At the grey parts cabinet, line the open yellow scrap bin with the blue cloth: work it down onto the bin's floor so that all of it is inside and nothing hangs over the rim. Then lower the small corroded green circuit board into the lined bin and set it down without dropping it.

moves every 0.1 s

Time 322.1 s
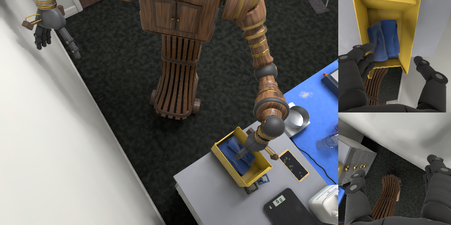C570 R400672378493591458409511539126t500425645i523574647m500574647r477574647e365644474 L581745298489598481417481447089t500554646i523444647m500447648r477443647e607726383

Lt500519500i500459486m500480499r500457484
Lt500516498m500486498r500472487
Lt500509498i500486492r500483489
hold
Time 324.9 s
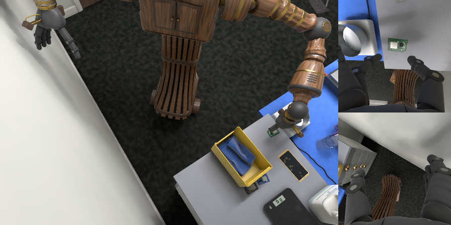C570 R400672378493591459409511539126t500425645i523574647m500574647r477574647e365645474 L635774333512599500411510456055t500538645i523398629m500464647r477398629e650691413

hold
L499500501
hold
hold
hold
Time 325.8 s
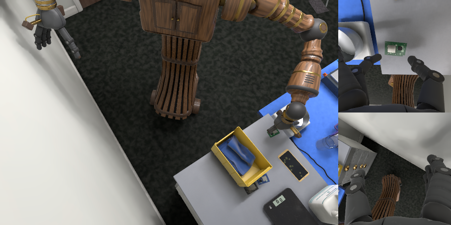C570 R400672378493591459409511539126t500425645i523574647m500574647r477574647e365645474 L635781332509599494410505457056t500538645i523397629m500464647r477398629e649695415

L502524498494500502500
L501519499495500501500
L501515500496500501500
L501511500497500501500
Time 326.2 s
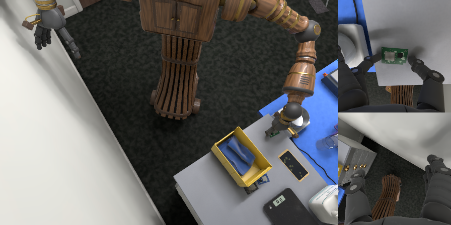C570 R400672378493591458409511539126t500425645i523574647m500574647r477574647e365645474 L636788332507599487410500457056t500538645i523397629m500464646r477398629e647701418

L501506500
hold
hold
hold
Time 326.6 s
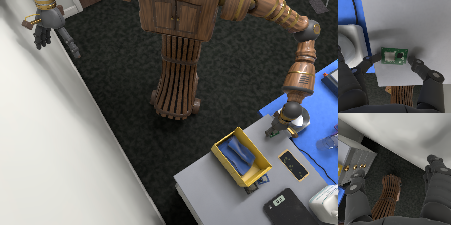C570 R400672378493591458409511539126t500425645i523574647m500574647r477574647e365645474 L636788332507599486410500457056t500538644i523397629m500464646r477398629e647701418

L501504501t500495501m500505501
L501503500
Lt500495500
L501503500t500495500m500505500
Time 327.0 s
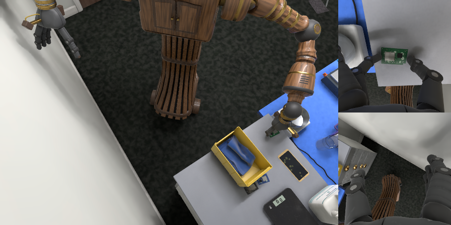C570 R400672378493591458409511539126t500425645i523574647m500574647r477574647e365645474 L636788331507599486410500457053t500536645i523397629m500465647r477398629e647700418

L501503501500500500500t500495500m500505500
Lt500495500m500505500
Lt500495500m500505500
Lt500495500m500505500
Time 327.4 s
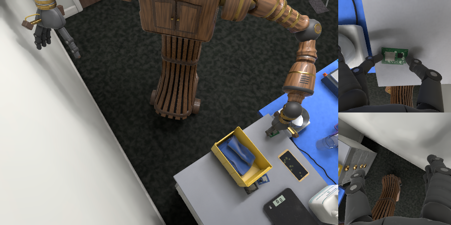C570 R400672378493591458409511539126t500425645i523574647m500574647r477574647e365645474 L636788332507599486410500457048t500533645i523397629m500467647r477398629e647700418

Lt500495500m500505500
Lt500494500m500505500
Lm500505500
L502499501t500494500m500501500
L503494501t500494500m500499500
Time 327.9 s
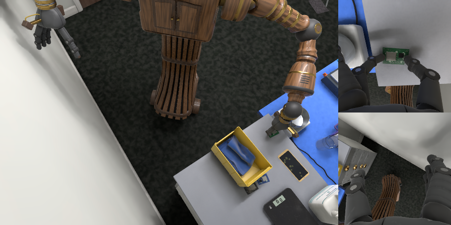C570 R400672378493591458409511539126t500425645i523574647m500574647r477574647e365645474 L636788332507599486410500457039t500529645i523397629m500472647r477398629e648699418

L501489500t500498500m500502500
L500486500t500496498i500502502m500508498r500502502
L499486501t500494498i500506505m500514497r500505504
L498489502t500492497m500516496r500506505
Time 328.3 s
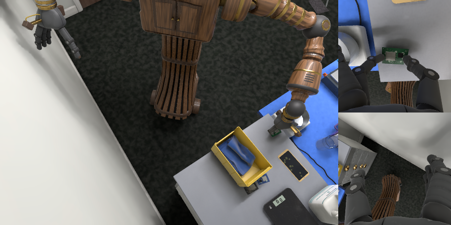C570 R400672378493591459409511539126t500425645i523574647m500574647r477574647e365644474 L636783332507599486410500457039t500527645i523399630m500471647r477399630e651691416

L498493501i500506505r500506505
L500498500i500506505r500506505
Li500506505r500507505
L500500500i500507505r500507505
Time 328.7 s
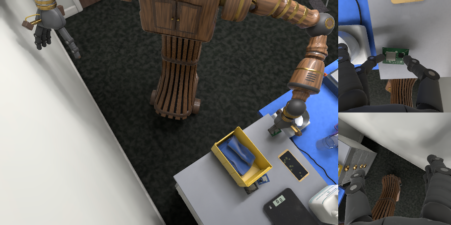C570 R400672378493591459409511539126t500425645i523574647m500574647r477574647e365645474 L636781332507599486410500457039t500528645i523406636m500472647r477406636e652688415

L499499500i500507504r500507504
L496494496499503500500i500504503r500507504
L492487491499508501500i500505503r500507504
L485478485498513501500i500506503r500507504
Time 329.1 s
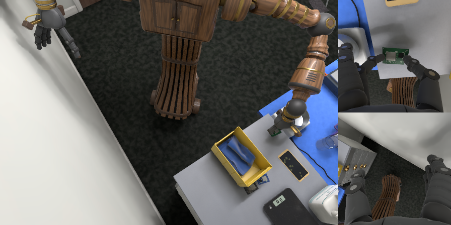C570 R400672378493591458409511539126t500425645i523574647m500574647r477574647e365645474 L634779330505599485408499462039t500528645i523412640m500472647r477414641e652687414

L479471480497518501500i500502501r500507504
L475466479497521501500i500502501
L472464480497523501500i500503501
L469464481497524501500
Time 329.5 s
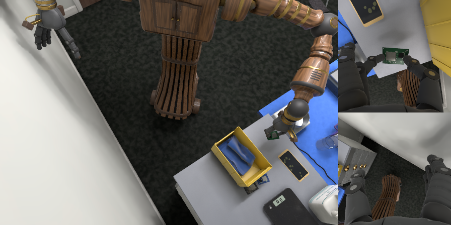C570 R400672378493591459409511539126t500425645i523574647m500574647r477574647e365644474 L625766322500598480401497487039t500528645i523415642m500472647r477421645e652683410

L468466483496525501500
L468469485496525500500i500504501
L467473485496525500500
L465479483495525501500
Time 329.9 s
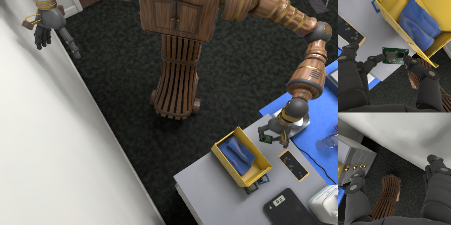C570 R400672378493591458409511539126t500425645i523574647m500574647r477574647e365644474 L608750314490597476405497530039t500528645i523422645m500472647r477421645e648693406

L464486482495525501500
L463494481495525501500
L462500480496524502500
L464506480496523503500
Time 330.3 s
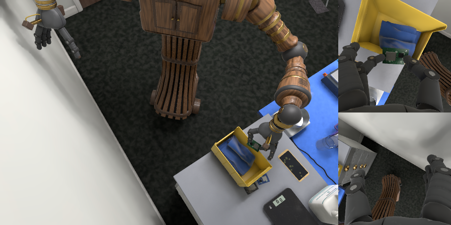C570 R400672378493591458409511539126t500425645i523574647m500574647r477574647e365644474 L592747305478595476423498564039t500528645i523423645m500472647r477421645e632713398

L468510482495522503500
L476510487496516503500
L485508493497510502500
L494504497498505501500
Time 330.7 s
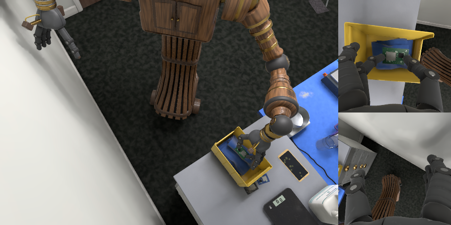C570 R400672377493591459409511539126t500425645i523574647m500574647r477574647e365645474 L581751299469592478440499580039t500528645i523423645m500472647r477421645e619723392

hold
hold
hold
L500506499501500498500
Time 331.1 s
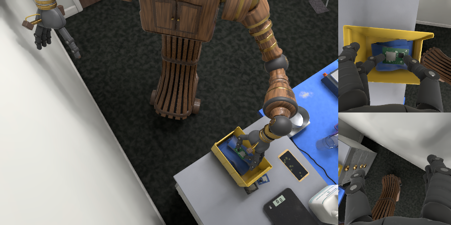C570 R400672378493591459409511539126t500425645i523574647m500574647r477574647e365645474 L580751299468592477443500582039t500528645i523423645m500472647r477421645e619723392

L500515499502500497500
L499525498503500496500
L499532499504500494500
L499534500504500494500
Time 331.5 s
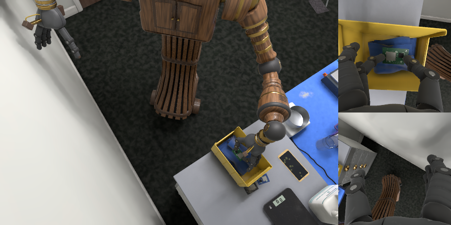C570 R400672378493591458409511539126t500425645i523574647m500574647r477574647e365644474 L580760298472594481443500582039t500528645i523423645m500472647r477421645e611728390

L498533500503500496500
L499529500501499497500
L500525500
L500520501500500499500
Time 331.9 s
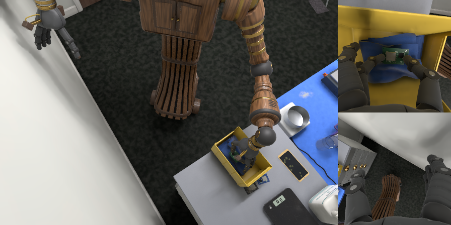C570 R400672378493591459409511539126t500425645i523574647m500574647r477574647e365644474 L580775298478596484442500582039t500528645i523423645m500472647r477421645e605732391

L500515501
L500512501
L500511501
L500510501
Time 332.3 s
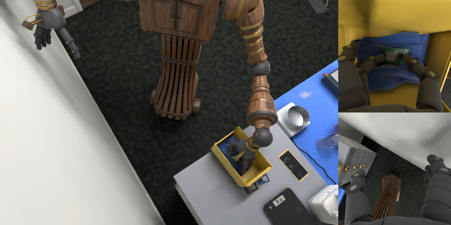C570 R400672378493591459409511539126t500425645i523574647m500574647r477574647e365645474 L580781299478596485443500582039t500528645i523423645m500472647r477421645e603733392

L500508500501500499500
L500505500
L500502501500500500500
L500501501
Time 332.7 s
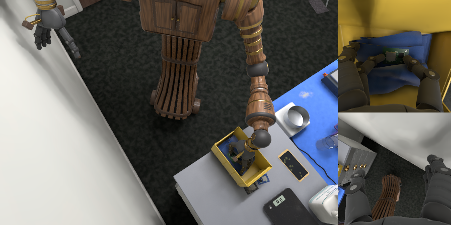C570 R400672378493591458409511539126t500425645i523574647m500574647r477574647e365645474 L580783299479597485443500582039t500528645i523423645m500471647r477421645e602734392

hold
hold
Lt500492498i500497499m500512497r500498499
Lt500500499i500488494m500504499r500489494
Lt500509500i500480488m500494500r500486492
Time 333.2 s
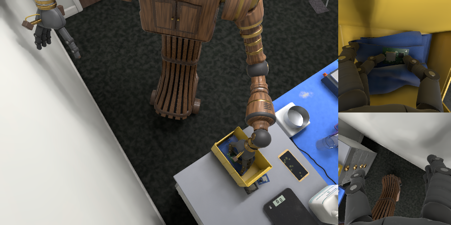C570 R400672378493591458409511539126t500425645i523574647m500574647r477574647e365645474 L579783299479597485443500582039t500528645i523420644m500472647r477419644e602734392

Lt500512500i500482489m500490500r500481487
Lt500513500i500487491m500488500r500484488
Lt500512500i500493495m500489500
Lt500509500i500494496m500492500
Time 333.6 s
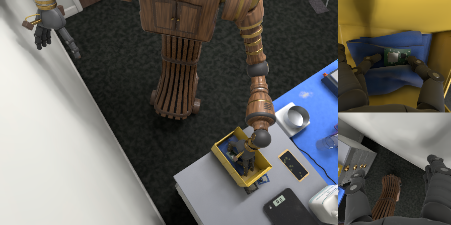C570 R400672378493591459409511539126t500425645i523574647m500574647r477574647e365645474 L580783299479597485443500582059t500539645i523401632m500462646r477399631e602734392

hold
Lt500504500
Lt500498500m500504500
Lt500492500i500502501m500510499r500504503
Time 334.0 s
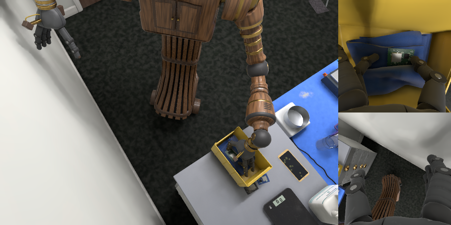C570 R400672378493591459409511539126t500425645i523574647m500574647r477574647e365645474 L580783299479597485443500582068t500544645i523399630m500459646r477398629e602734392

Lt500488499i500505504m500516498r500506505
Lt500489499i500507506r500506505
Lt500491499i500506505m500510499r500506505
Lt500496500i500504503m500501501r500506505
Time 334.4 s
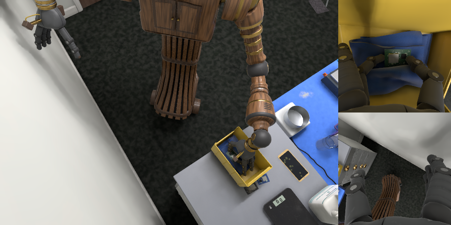C570 R400672378493591459409511539126t500425645i523574647m500574647r477574647e365645474 L580783299479597485443500582044t500534644i523407637m500472645r477404634e602734392

Lt500499501i500499499m500496502r500506504
L500499500i500496497m500497501r500503502
L500495500t500502501i500493495m500495501r500498498
L501490499t500507500i500493494m500492500r500491493
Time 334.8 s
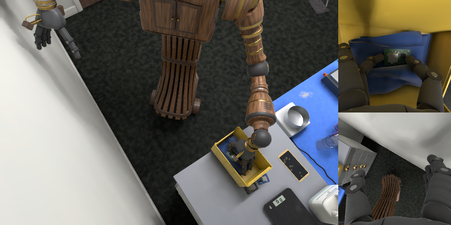C570 R400672378493591459409511539126t500425645i523574647m500574647r477574647e365645474 L580782299479597485442500582047t500533645i523406637m500469647r477408638e602734392

L501486499t500509500i500496497m500490500r500489492
L500482499499500501500i500496497
L500473500i500496496
L500463501499500502500
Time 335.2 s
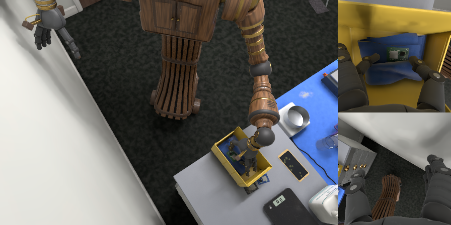C570 R400672378493591459409511539126t500425645i523574647m500574647r477574647e365645474 L580774298478596484442500582063t500541645i523403634m500460647r477398630e605732391

L502455500497500505500i500496496r500499499
L502451501494501506500i500496496
L501451503491503503500i500495496
L499455504489504499500
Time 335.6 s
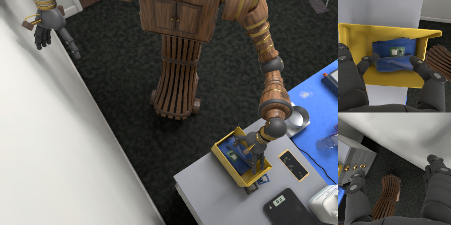C570 R400672378493591459409511539126t500425645i523574647m500574647r477574647e365645474 L580753299473593476444505583065t500542645i523403634m500459647r477398629e617725392

L497463504487505495500
L496471505487506492500i500496496
L495474506487507492500
L494476507488506493500
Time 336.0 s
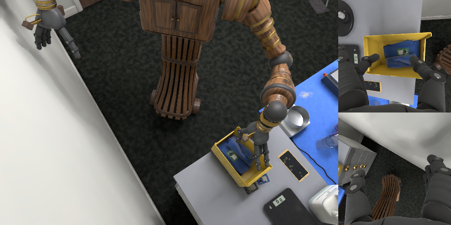C570 R400672378493591459409511539126t500425645i523574647m500574647r477574647e365645474 L578739300479589460453527584065t500542645i523400632m500459647r477397629e624721395

L495482506491505494500i500496496
L496489504495503496500i500496496
L498494502498502499500i500496496
L499498500499501500500
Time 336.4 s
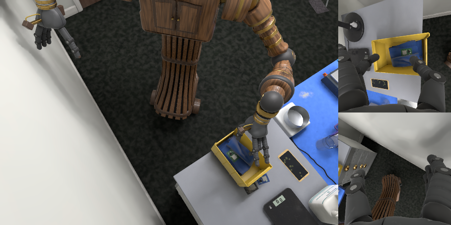C570 R400672378493591459409511539126t500425645i523574647m500574647r477574647e365645474 L577733302482586453459537583065t500542645i523401632m500459647r477397629e626719397

hold
hold
Li500496496
hold
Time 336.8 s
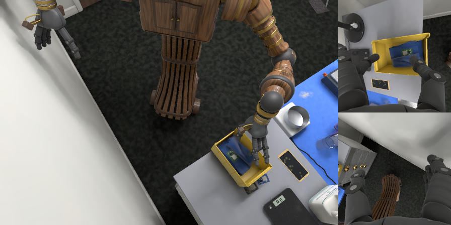C570 R400672378493591459409511539126t500425645i523574647m500574647r477574647e365645474 L577733302482586452460538583065t500542645i523402633m500459647r477397629e626719397

hold
hold
Li500496496
hold
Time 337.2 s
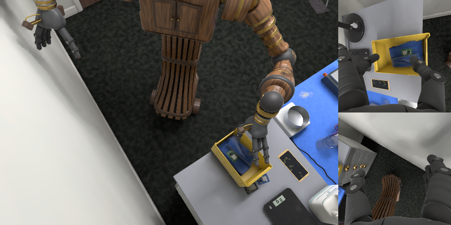C570 R400672378493591459409511539126t500425645i523574647m500574647r477574647e365645474 L577733302482586452460538583065t500542645i523402633m500459647r477397629e626719397

hold
hold
Li500496496
hold
hold
hold
Li500496496
hold
hold
hold
Li500496496
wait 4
Li500496497
hold
hold
Li500496496
hold
Li500496497
hold
hold
Li500499499
done
